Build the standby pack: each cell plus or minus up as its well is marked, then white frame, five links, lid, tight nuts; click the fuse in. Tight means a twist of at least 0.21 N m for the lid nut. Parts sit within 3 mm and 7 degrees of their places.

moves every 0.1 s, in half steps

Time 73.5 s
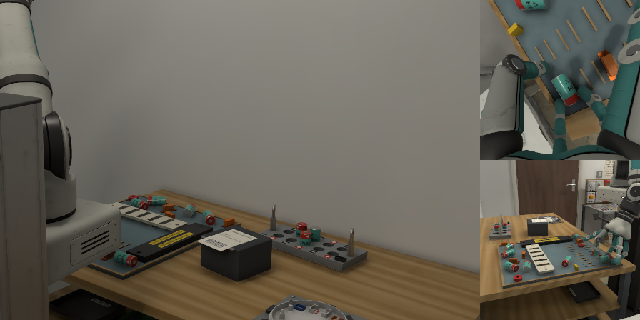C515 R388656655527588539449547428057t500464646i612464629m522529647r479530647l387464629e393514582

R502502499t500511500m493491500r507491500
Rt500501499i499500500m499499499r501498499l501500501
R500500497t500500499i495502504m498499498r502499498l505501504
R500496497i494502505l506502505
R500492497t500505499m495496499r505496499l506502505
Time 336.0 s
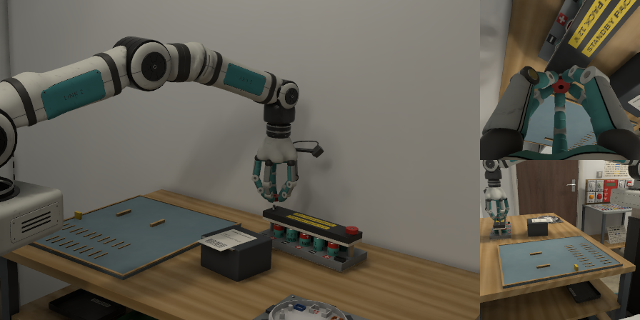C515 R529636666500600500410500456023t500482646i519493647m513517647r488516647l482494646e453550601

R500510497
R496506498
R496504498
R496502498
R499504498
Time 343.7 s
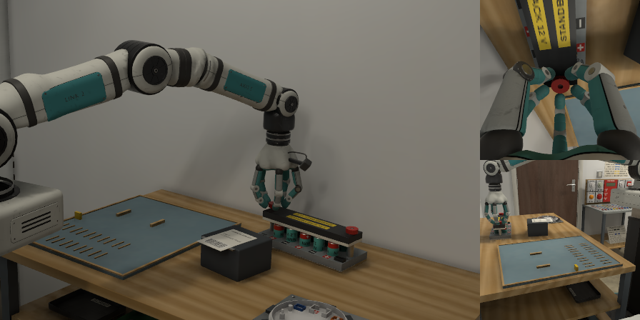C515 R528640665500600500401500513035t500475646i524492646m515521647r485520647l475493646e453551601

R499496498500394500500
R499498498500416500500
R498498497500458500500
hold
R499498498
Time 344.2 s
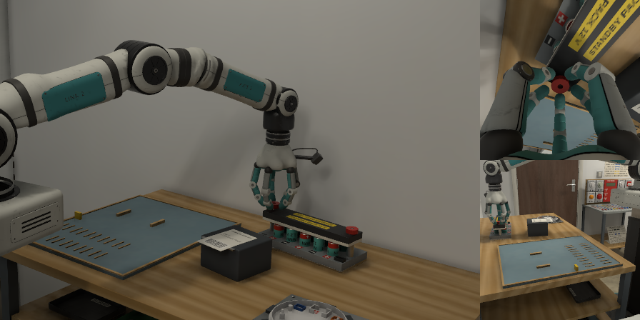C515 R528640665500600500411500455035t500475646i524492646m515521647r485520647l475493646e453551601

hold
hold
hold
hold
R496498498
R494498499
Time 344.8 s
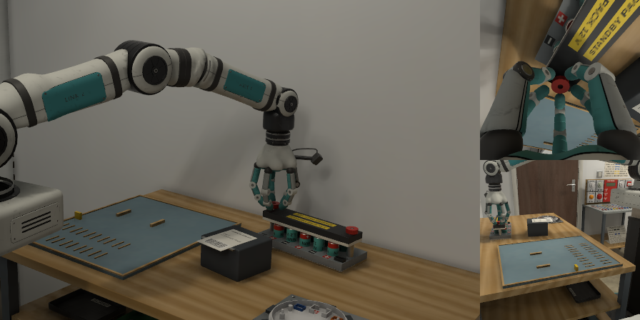C515 R528640665500600500410500456035t500475646i524492646m515521647r485520647l475493646e453552601

hold
hold
hold
R500498497500502500500t500503500i498501500m498498500r502497500l502500500
R502498496500506500500t500506500i494502500m496495500r504495500l506501500
R500498497500510500500t500509500i491503500m494492500r506492500l509502500
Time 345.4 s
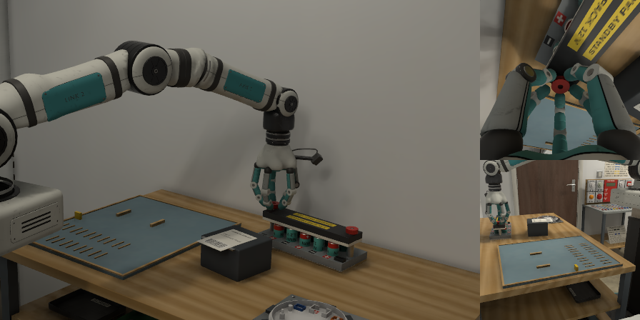C515 R528640665500600500409500459028t500479646i521493646m513518647r487518647l478493646e453552601

R498498497502516499500t500504500i491503500m497496500r503496500l510503500
R498498497502550499500t500500501i499500500m500499499r500500499l505502500
R499498498500586500500t500503498i496502497m497496497r503495497l503501498
R499500498500602500500t500507496i491504494m493492495r507490494l508503494
R499500498500604500500t500511495i486506492m490488493r509486492l513504492
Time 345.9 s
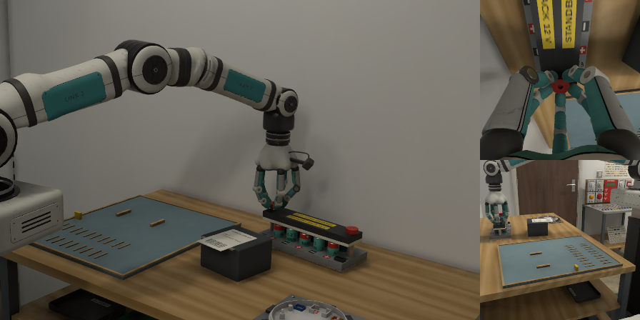C515 R528640665500600500403500523023t500481646i519493647m512516647r489516647l482494646e453551601

R499498498500604500500t500510495i486506492m490488492r509486492
R499498498500606500500
R497498500500606500500
R497496500500606500500
R499496498502604499500m491488493r508487492
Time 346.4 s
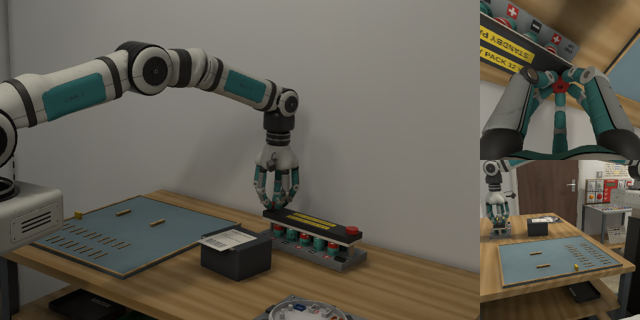C515 R528641665500600500467500594022t500481646i518493646m511516646r489516647l482494646e453552601

R499498498502604499500
R499498498500606500500
R499498498500606500500
R497498500500604500500
R499498498500604500500
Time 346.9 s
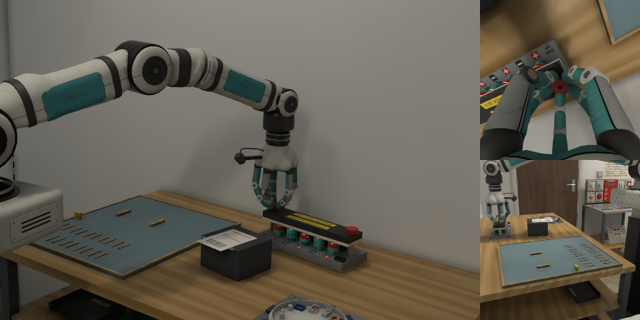C515 R528641665500600500561500579022t500481646i518493646m511515647r489515647l482494646e453552601

R499498498500606500500
R499498498502606499500i487507493r508487493l513504493
R499498498502606499500
R499498498500606500500
R499498498500604500500
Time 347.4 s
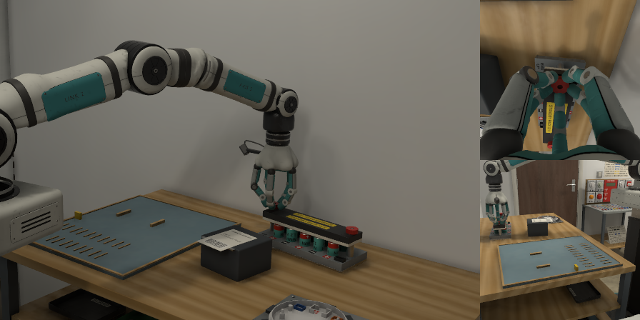C515 R528641665500600500600500490022t500481646i518494646m511516647r489515647l482493646e453552601

R499498498500604500500
R499498498500606500500
R499498498502606499500
R499498498502604499500
R499498498500604500500
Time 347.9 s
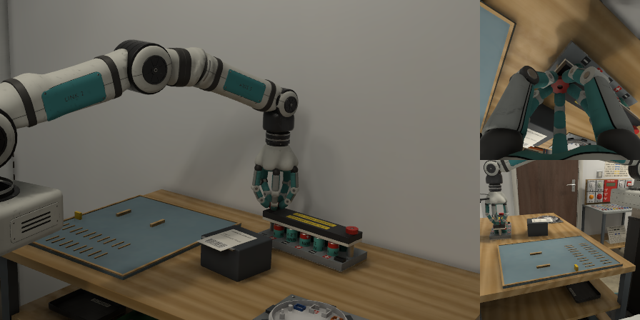C515 R528641665500600500546500411022t500481646i518494646m511516647r488515647l482493646e453551601

R499498498500606500500
R499498498500606500500
R499498498500606500500
R499498498500604500500
R499498498502584499500t500510495m493488493r509487492l512506493
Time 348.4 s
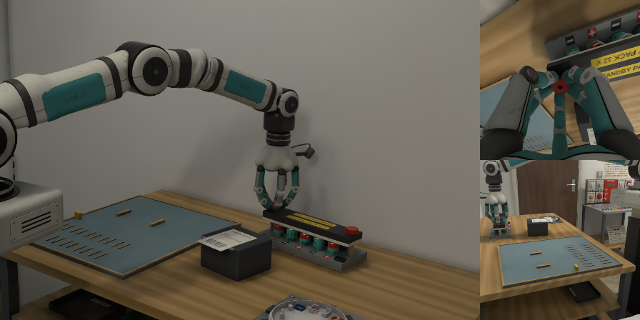C515 R528641665500600500452500412022t500481646i518494646m511516647r488515647l482493646e453552601

R499498498502544499500
hold
hold
R499498498500496500500t500508496i490506494m494490494r507489493l510504494
R499498498500492500500t500503499i496502498m498496498r503496498l504501498
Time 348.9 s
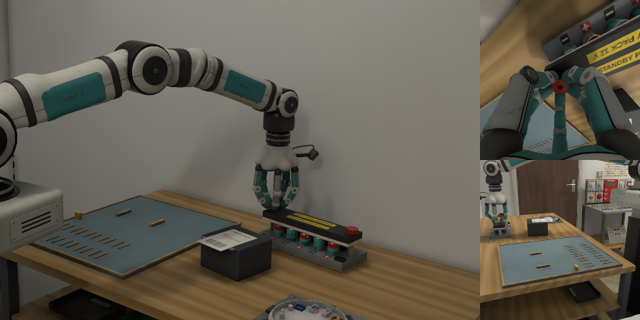C515 R528641665500600500444500417022t500481646i518494646m511516647r489516647l482494646e453552601

R499498498500490500500t500499500i500499500m501500500r500501500l499500500
R498498497500484500500i501499500
R498498497500450500500t500499500m501500500r500501500l499500500
R499498498500414500500t500499500i501500500m501500500r500501500
R499498498500398500500t500498500i502499500m502502500r499502500l498500500
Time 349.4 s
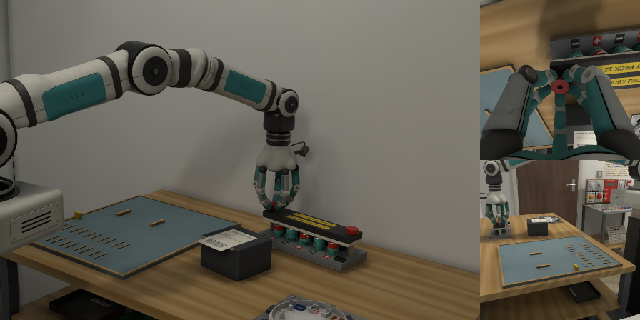C515 R528641665500600500488500401027t500479647i520493647m513517647r487518648l480493647e453552601

R499498498500396500500t500495499i504499500m503504499r496505499l495499499
R498498497502396499500l496499500
R498498497502394499500t500497500m501502500r498502499
R499496498500394500500
R499498498500396500500i501500500
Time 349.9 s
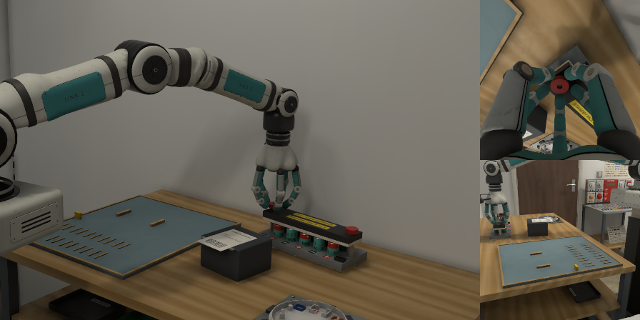C515 R528641665500600500577500437036t500474647i524492647m515521647r484521647l476492647e453551601

R499498498500396500500r501499500
R499498498500394500500
R498498497500394500500
R498498497500396500500
R499496498500396500500
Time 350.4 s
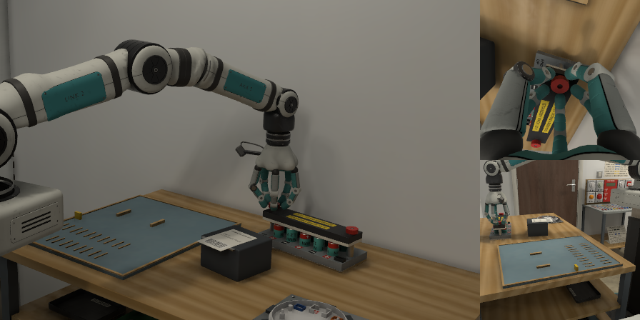C515 R528641665500600500595500531035t500474647i524492647m515521647r485520647l476492647e453551601

R497498500500394500500
R497498500500394500500
R499498498500396500500
R498498497500396500500
R498498497500396500500
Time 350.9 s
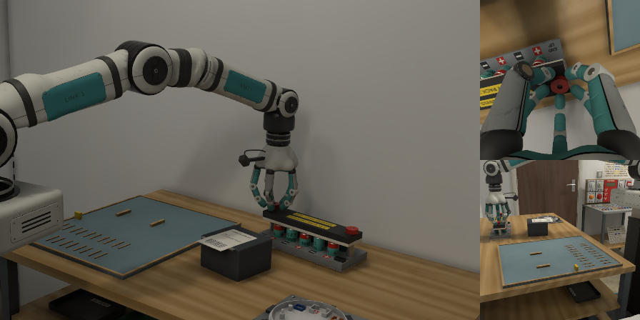C515 R528641665500600500526500597035t500474647i524492647m515521647r485520647l476492647e453552601

R499498498500394500500
R499498498500394500500
R499498498502396499500
R499496498502396499500
R498496497500396500500
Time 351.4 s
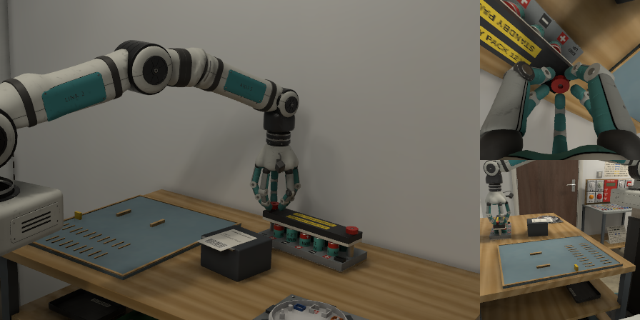C515 R528641665500600500433500574035t500474647i524492647m515521647r485520647l476492647e453551601

R498498497499394498500
R499500498500394500500
R497498500500396500500
R499498498500396500500
R499496498502394499500
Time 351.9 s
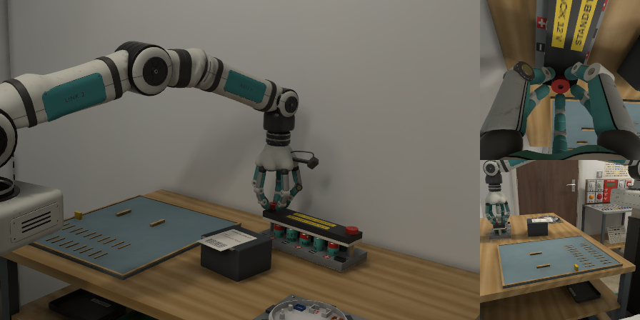C515 R528641665500600500401500483035t500474647i524492647m515521647r485520647l476492647e453552601

R498498497502414499500
R498496497500458500500
hold
R499500498500500500500
hold
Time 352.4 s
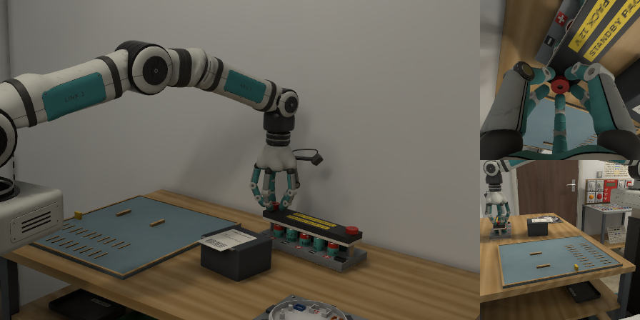C515 R528641665500600500410500455035t500474647i524492647m515521647r485520647l476492647e453552601

Rt500503500i497501500m498497500r502497500l503501500
R497496500500506500500t500507500i493502500m496494500r504495500l506502500
R497496500500510500500t500510500i490503500m494492500r506492500l509503500
R499498498500508500500t500505500i494502500m496495500r503496500l505502500
R499498498500526500500t500500499i499500499m499499499r500500499l505502500
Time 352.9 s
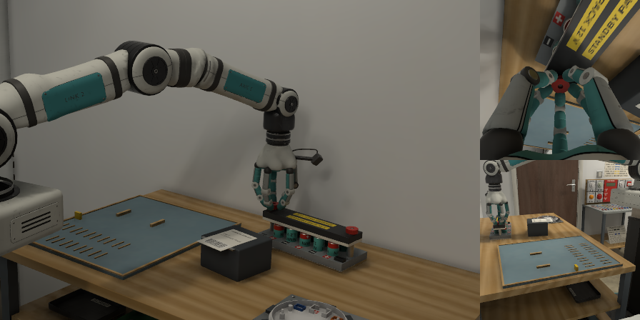C515 R528640665500600500407500462025t500480648i519494648m512517649r488517648l481494648e453552601

R498500497500566500500t500505497i493502496m495493496r504494496l505501497
R499500498500596500500t500509496i488504494m492489493r507490494l510503494
R499498498500604500500t500512494i484506491m489486491r509487492l514504491
R497498500500604500500
R497498500500606500500i485506492
